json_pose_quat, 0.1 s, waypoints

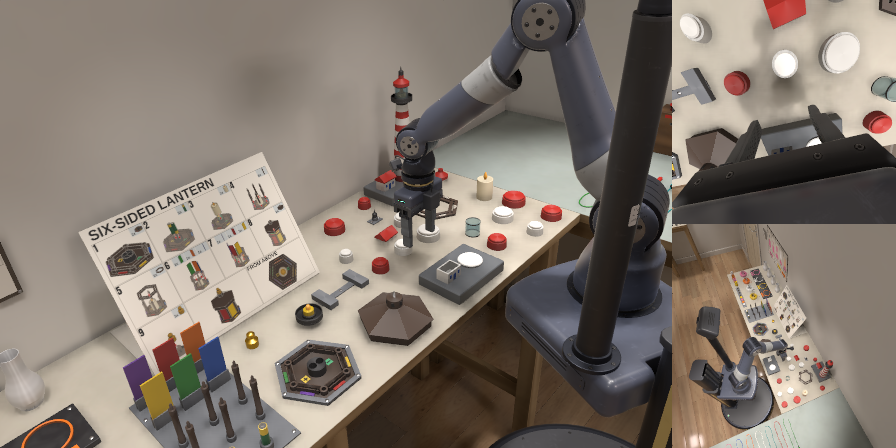R 370 251 83, -1 0 -100, 43 -90 -1, 69. Base. Camera -595 733 772, 82 -25 -52, -34 -94 -8
{"arm": {"position": [0.370, 0.251, 0.083], "rotation": [0.002, -0.975, -0.223, 0.006], "gripper": 0.069}, "base": [0.000, 0.000, 0.000]}

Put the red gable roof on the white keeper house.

{"arm": {"position": [0.399, 0.255, 0.081], "rotation": [0.001, -0.979, -0.204, 0.002]}, "base": [0.000, -0.001, 0.000]}
